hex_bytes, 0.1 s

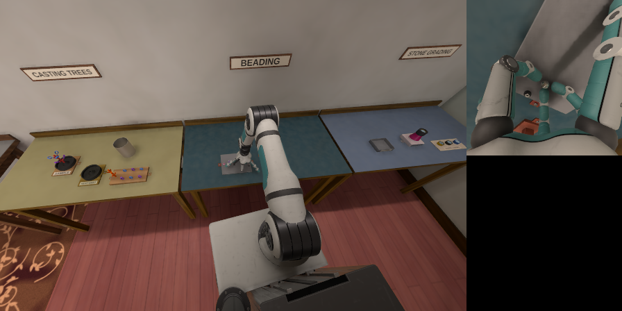R 71 1002 630, 0 100 0, 19 0 98, 25, tips 0 -20 133, 112 -37 130, 12 17 133, -12 16 133, -113 -36 129. Camera 1799, 0 81 58, 100 0 0

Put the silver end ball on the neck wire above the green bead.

800800800800800800D8A80080D7FF8008008007F57F4804800800800800800800
